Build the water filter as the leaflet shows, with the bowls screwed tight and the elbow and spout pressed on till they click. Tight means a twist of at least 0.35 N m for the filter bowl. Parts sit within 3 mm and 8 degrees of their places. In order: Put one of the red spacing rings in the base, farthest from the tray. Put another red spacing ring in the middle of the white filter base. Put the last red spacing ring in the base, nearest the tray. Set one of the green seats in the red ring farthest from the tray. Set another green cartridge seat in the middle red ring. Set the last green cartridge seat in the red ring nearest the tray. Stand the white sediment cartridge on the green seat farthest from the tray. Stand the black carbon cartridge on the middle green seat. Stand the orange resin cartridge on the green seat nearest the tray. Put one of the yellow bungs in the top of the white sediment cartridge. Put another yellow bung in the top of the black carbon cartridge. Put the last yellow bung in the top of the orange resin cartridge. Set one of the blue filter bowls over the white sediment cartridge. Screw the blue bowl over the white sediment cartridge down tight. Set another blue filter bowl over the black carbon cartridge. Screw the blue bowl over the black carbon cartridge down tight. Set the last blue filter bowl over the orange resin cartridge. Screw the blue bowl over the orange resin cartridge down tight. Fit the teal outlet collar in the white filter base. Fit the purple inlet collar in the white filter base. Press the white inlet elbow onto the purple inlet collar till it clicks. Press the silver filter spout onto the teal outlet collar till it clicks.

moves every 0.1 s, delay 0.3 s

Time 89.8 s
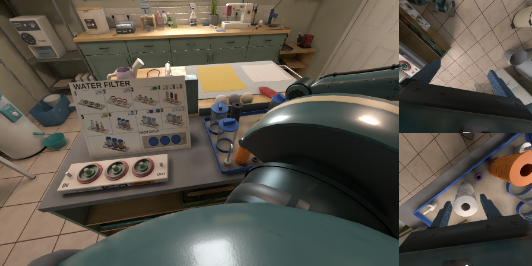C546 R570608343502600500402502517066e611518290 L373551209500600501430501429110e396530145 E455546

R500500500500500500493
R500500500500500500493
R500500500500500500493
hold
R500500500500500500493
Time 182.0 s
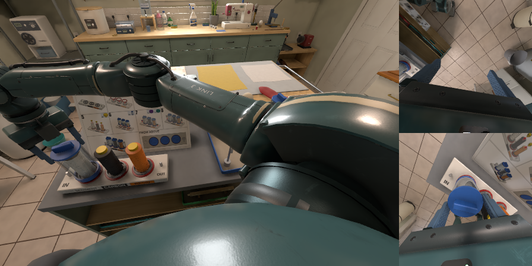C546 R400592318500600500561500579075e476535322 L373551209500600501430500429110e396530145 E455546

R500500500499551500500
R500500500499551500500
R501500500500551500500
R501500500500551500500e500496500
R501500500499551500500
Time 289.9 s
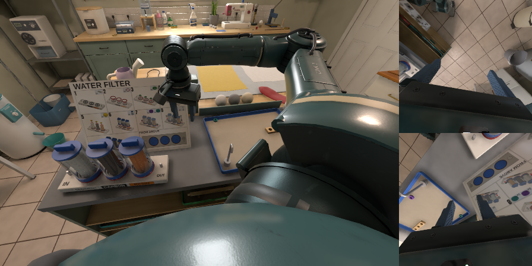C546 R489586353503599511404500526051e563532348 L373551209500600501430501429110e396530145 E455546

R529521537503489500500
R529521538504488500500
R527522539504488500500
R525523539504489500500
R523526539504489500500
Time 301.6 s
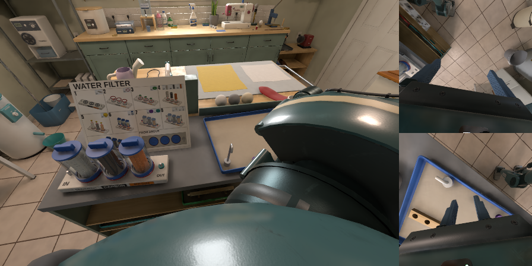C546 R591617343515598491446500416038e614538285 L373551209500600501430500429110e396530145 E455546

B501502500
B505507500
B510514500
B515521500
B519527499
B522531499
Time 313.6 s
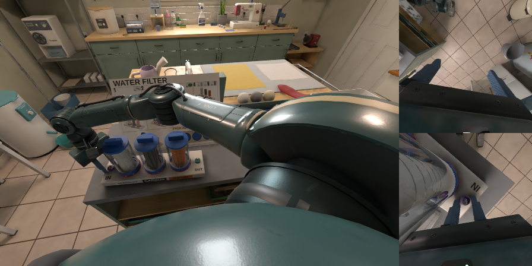C546 R417624323516598491446501416031e482553327 L373551209500600501430500429110e396530145 E455546

R500486501e502488504
R500476500
R500465500
R500453499
R500447500499499500496
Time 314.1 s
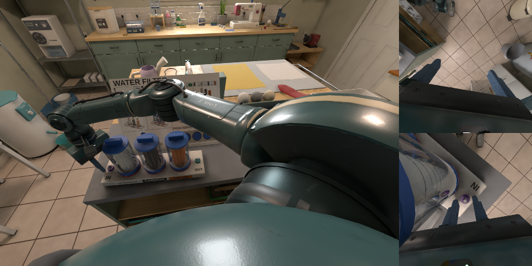C546 R417619323515598491446501416032e482551328 L373551209500600501430500429110e396529145 E455546

R500445499
R502444499500500500495e501472502
R504445500e504470502
R511448503500499500500e508471505
R522454506500498500500
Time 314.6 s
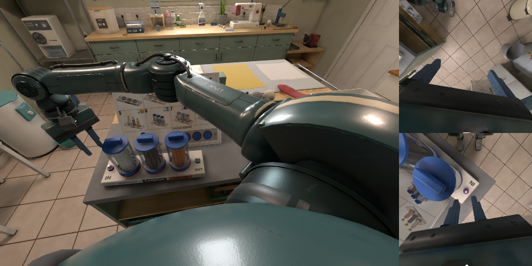C546 R417593323515598491447500416026e484539331 L373551209500600501430500429110e396529145 E455546

R535467509500496500500
R545483512500495500500e542488526
R551497513500495501500e550489527
R553507513500495501500e554497525
R553512513500495500500e553506521
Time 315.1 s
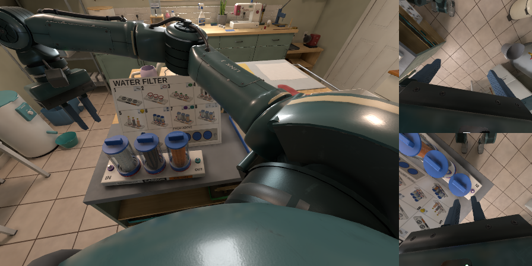C546 R429569326515599492450501413026e493525337 L373551209500600501430501429110e396530145 E455546

R553513513500495500500e551508516
R553513512500494500500
R554513512500494501500
R553513511500495501500
R553513511500495501500
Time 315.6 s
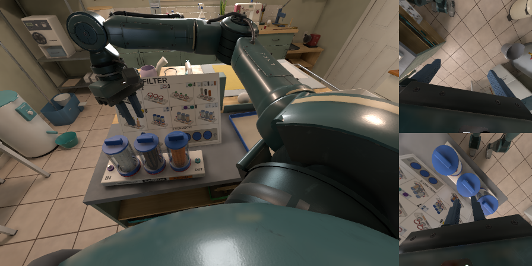C546 R457573333513599495458501409026e521524349 L373551209500600501430501429110e396529145 E455546

R553513510500494500500
R554513510500494500500
R541510507500496500500
R520505503
hold
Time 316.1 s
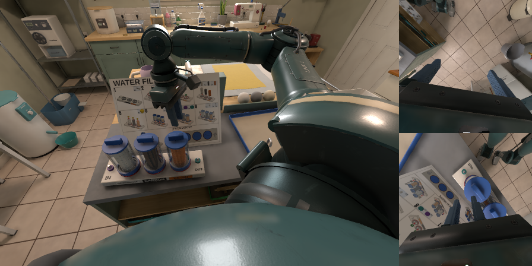C546 R486579339512599496468500405026e551531350 L373551209500600501430501429110e396529145 E455546

hold
hold
R522505504501498501500
R545510508501495501500
R554512508500495502500
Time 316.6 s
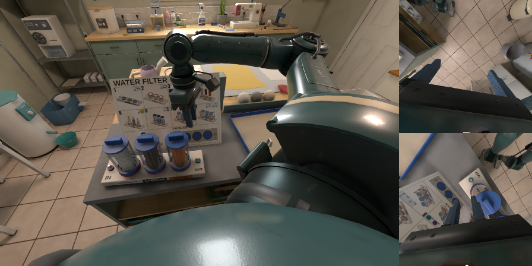C546 R494581341512599496471500404026e563533348 L373551209500600501430501429110e396529145 E455546

R554512508500495501500
R553512507500495501500
R552512506500494501500
R553512506501494501500e540508454
R553512507501495501500e534510453
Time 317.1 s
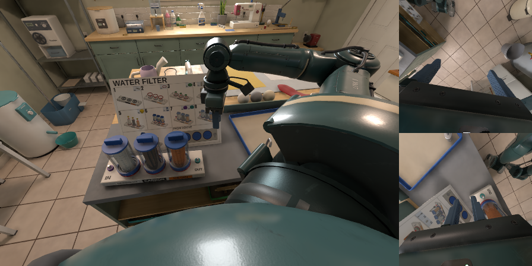C546 R518587345509600498479500402026e584537336 L373551209500600501430501429110e396529145 E455546

R553512506500495501500
R553512505500495501500
R554512505501495501500
R553511505501494501500e515504457
R553511504501494501500e511504460
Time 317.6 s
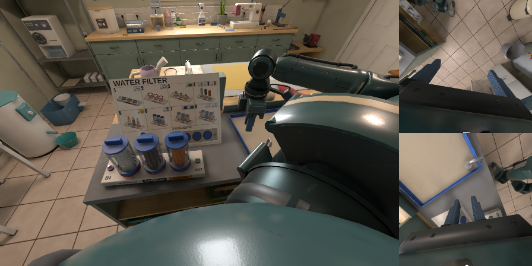C546 R550594348507600499489500401026e608542306 L373551209500600501430501429110e396530145 E455546

R553512503500495501500e508504464
R554512503500495501500e505502470
R554512503501495500500e503502475
R554512502501495500500
R553511502501494501500
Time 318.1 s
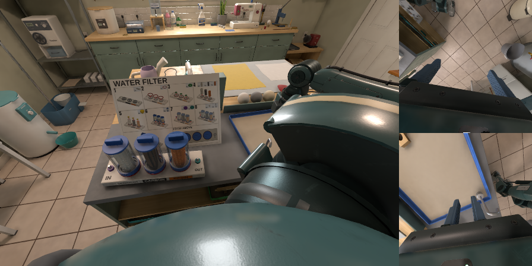C546 R576600351504600500498500400026e613544288 L373551209500600501430501429110e396530145 E455546

R554511502500494501500
R554512501500495501500e500504492
R553512500501495501500e500505497
R553512500501494500500e500504501
R553511500500494500500e499505505
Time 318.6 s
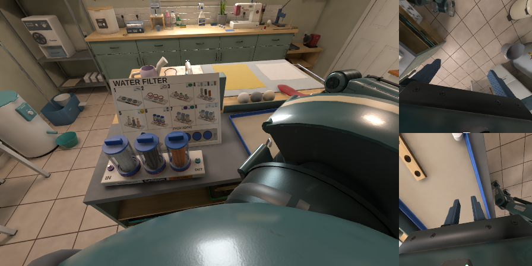C546 R606605352502600500509500400026e615543278 L373551209500600501430501429110e396530145 E455546

R552511500500495501500
R543510500500496500500
R532507500501497500500
R516503501501498500500
hold
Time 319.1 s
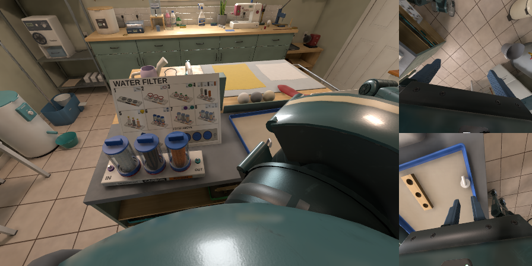C546 R634612351500600499518500402026e614547279 L373551209500600501430501429110e396530145 E455546

hold
R500500500
R500501500
R499506500499501499500
R498511500498502499500
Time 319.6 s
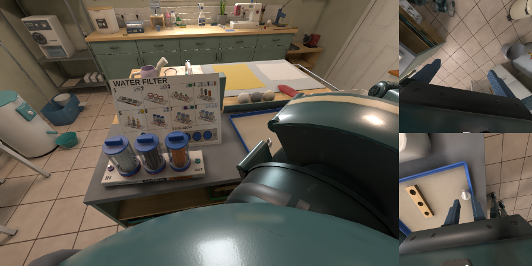C546 R640613351500600500521500402026e614547282 L373551209500600501430501429110e396530145 E455546

R498517501499502499500
R499520501
R500515500
R500507500
hold
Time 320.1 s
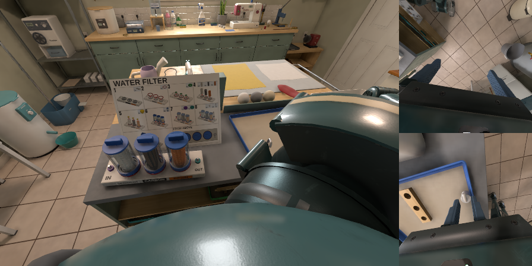C546 R640619351501600499518498402026e614549283 L373551209500600501430500429110e396530145 E455546

hold
R500500500500500500494
hold
R500500500500500500494
hold
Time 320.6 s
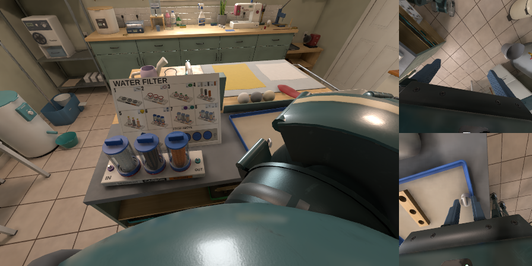C546 R640622352501600499518499402025e613550283 L373551209500600501430500429110e396530145 E455546

R500500500500500500495
hold
R500500500500500500497
hold
hold
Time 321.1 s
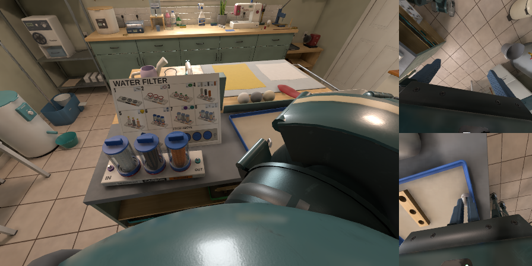C546 R640622352501600499518499402010e613550283 L373551209500600501430500429110e396530145 E455546

hold
R500500500500500500497
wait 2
R500497502
R498494505
R495495513
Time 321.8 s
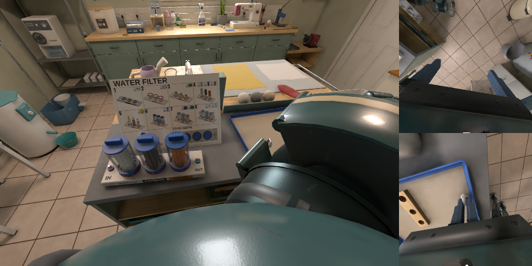C546 R640622352501600499518499402007e613550283 L373551209500600501430500429110e396530145 E455546

R492498521
R493502518
R496504510
R499505502
R500503501
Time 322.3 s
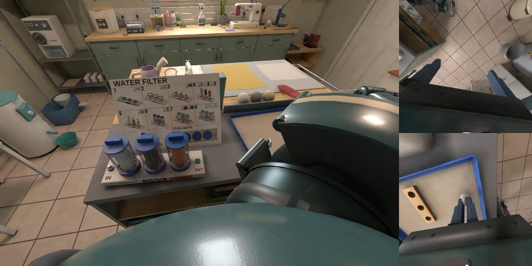C546 R637620358501600499518499402007e613550288 L373551209500600501430500429110e396530145 E455546

hold
hold
hold
R500500499500500500519
hold
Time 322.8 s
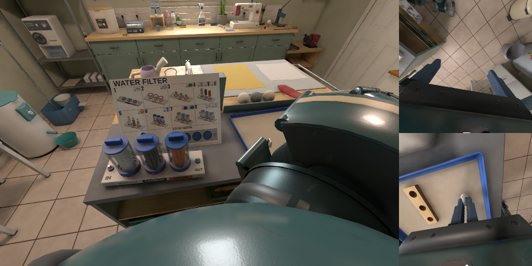C546 R637622359501600499518499402007e612551291 L373551209500600501430500429110e396530145 E455546

R500500500
hold
hold
R500497500
R500491500
R500483500
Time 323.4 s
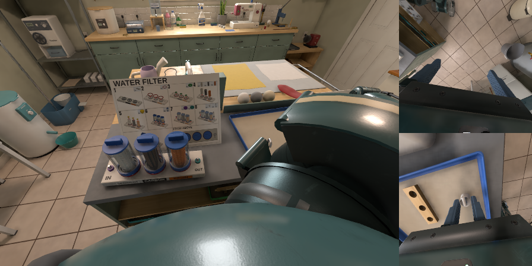C546 R637622359501600499518499402026e612551291 L373551209500600501430500429110e396530145 E455546

R500475500500499499516
R500467499500496498500
R499464498501493496500
R499475498502489494500
R499489498503487492500e502498485
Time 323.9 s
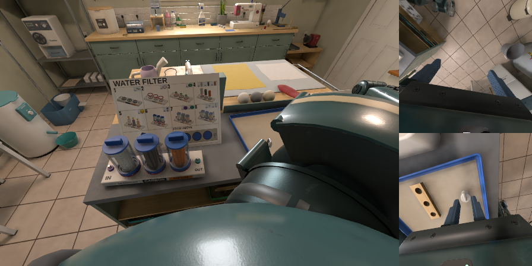C546 R637615359502600499519499402029e613548289 L373551209500600501430500429110e396530145 E455546

R499502499503486492500e501502485
R498509499504486492500
R498513499504486492500
R498513499505486492500
R498513499505486493500
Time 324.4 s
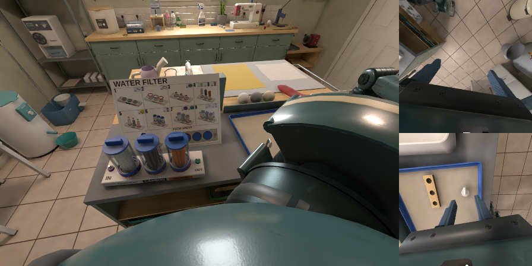C546 R636605359513599504538499408042e614544283 L373552209500600501430500429110e396530145 E455546

R498513499505487494500
R498511500505489495500
R498507500504491496500
R499503500
hold
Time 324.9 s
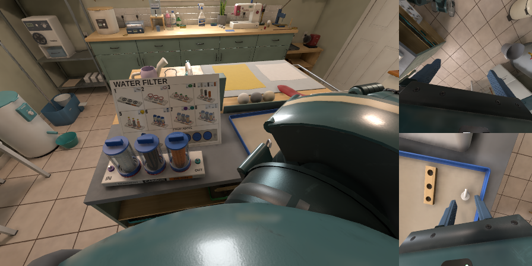C546 R635612358524596518561500421042e614545275 L373552209500600501430500429110e396530145 E455546

R500501500500500500500
hold
R500501500
R500504501500500499500
R500510502499500499500
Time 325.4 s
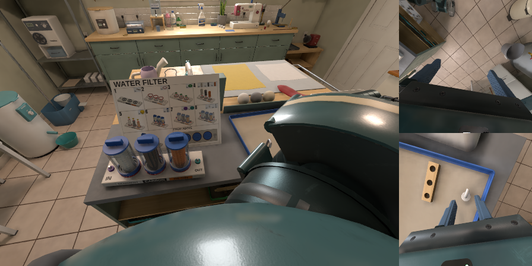C546 R635614358525594523567500426042e614546272 L373552209500600501430500429110e396530145 E455546

R500517501
R500523500e499511504
R500525500e499512505
R500524500e499511505
R500516500e499507503
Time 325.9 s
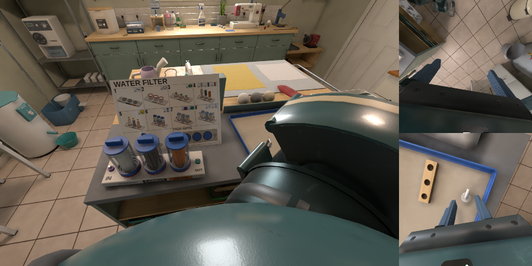C546 R635619359526594522567499426042e614547274 L373552209500600501430500429110e396530145 E455546

R500507500e499504501
R500502500
hold
hold
R500501500500500500460
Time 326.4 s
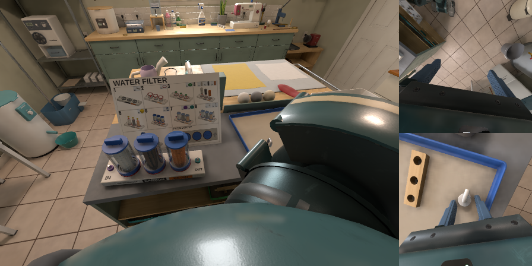C546 R635628359526594522567499426042e614551276 L373551209500600501430500429110e396529145 E455546

R500501500500500500460
R500501500500500500460
R500501500500500500467
hold
R500501500
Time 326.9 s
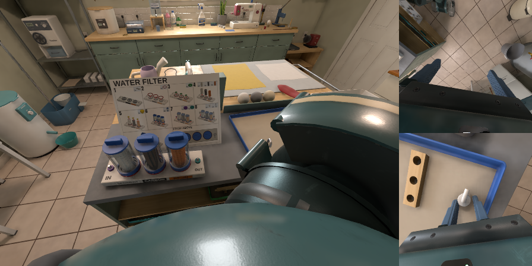C546 R635628359526594522567499426025e614551276 L373551209500600501430501429110e396530145 E455546

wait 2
R498488500500501500500
R494476501500502500500
R482469503500504500500e502488499
R468469505500507500500e501492503
R457476506499509500500e500495510
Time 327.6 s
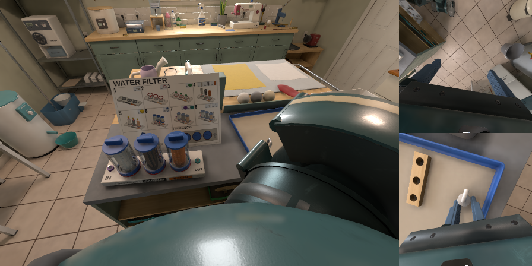C546 R634623359527594522566499425024e614549275 L373551209500600501430500429110e396530145 E455546

R451485506499510501500e500496516
R448490506499511501500e499500522
R449491505499511500500e498501525
R448490504500511500500e497499527
R448491502500511500500e494501532
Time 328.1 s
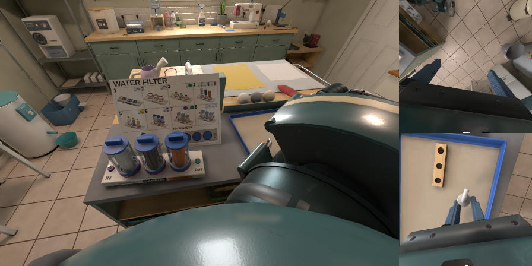C546 R614612361530594518555499416024e614546278 L373551209500600501430500429110e396529145 E455546

R448490502499512501500e492503535
R448490502499512501500
R447490501499511500500
R448491499500511500500
R448491498500511500500
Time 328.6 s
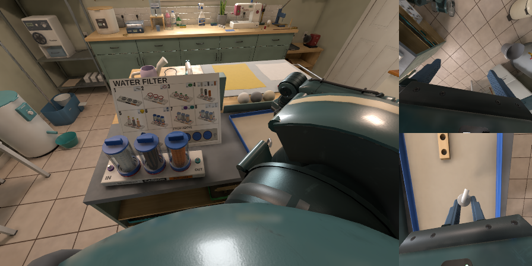C546 R585607363533594511535499406024e612546294 L373551209500600501430500429110e396530145 E455546

R448490498499511500500
R447490498499512500500
R447490497500512501500
R448490495500511501500
R449490494500511500500
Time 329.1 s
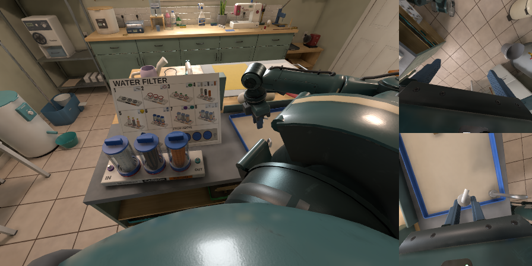C546 R557602362535594504515499401024e602543317 L373551209500600501430500429110e396530145 E455546

R448490494500512500500
R447490493500512500500e458484529
R448490492499511501500e457484526
R448489492500511501500
R448490490500511500500
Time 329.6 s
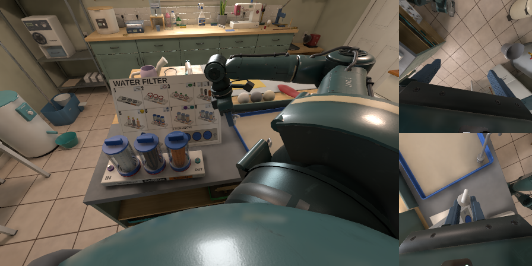C546 R528596359535594497494499400024e583537337 L373551209500600501430500429110e396530145 E455546

R448490489500511500500
R448490489500511500500
R448490488500512501500
R449491487500511501500
R449490486500511500500e454491502
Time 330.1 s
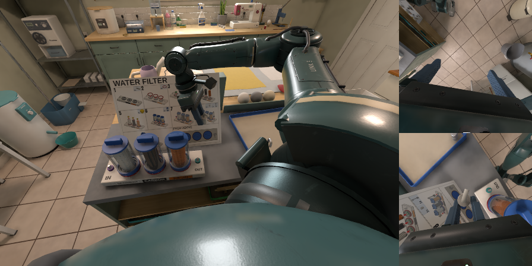C546 R497590353534594490471500404025e553529350 L373551209500600501430500429110e396530145 E455546

R449490485500511500500e453491499
R449490485500511501500e454493496
R449491484500511501500
R450490483500511500500
R450490482500511500500
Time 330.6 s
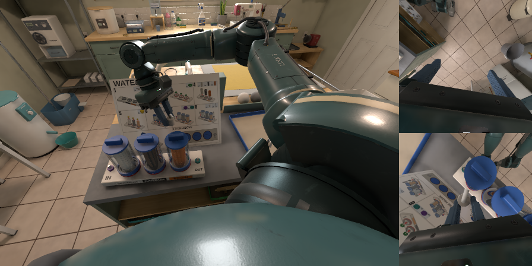C546 R472586346531594484453500412025e532526351 L373551209500600501430500429110e396530145 E455546

R450490481500511501500
R451491481500511501500e457496481
R451491480500511500500
R451491480500511500500
R452495479500511501500
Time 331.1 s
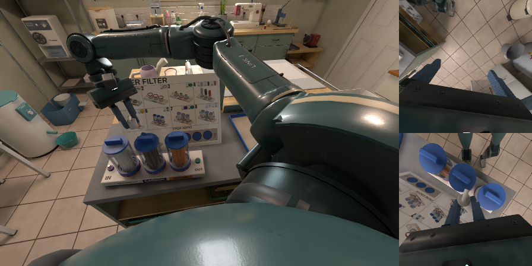C546 R444581335527594477436500423025e507525345 L373551209500600501430500429110e396530145 E455546

R458510482501510501500
R467527486501508500500
R481542493
R494551499500501501500e493523496
R500555502
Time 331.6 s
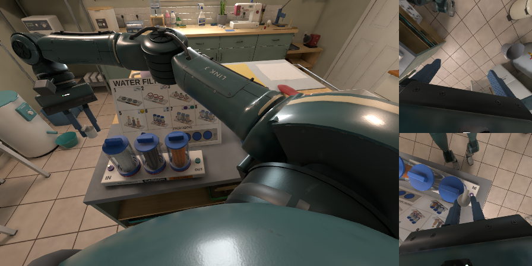C546 R420581325522594473422500438024e484527330 L373551209500600501430500429110e396530145 E455546

R501553502
R500544501
R499532500501500500500
R500517501
hold
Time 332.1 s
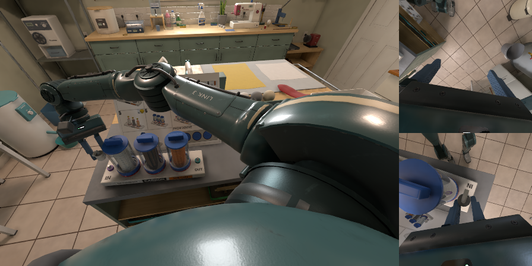C546 R417608323521594471421499439024e478541325 L373551209500600501430500429110e396529145 E455546

hold
hold
R500505500
R501510500
R501510499
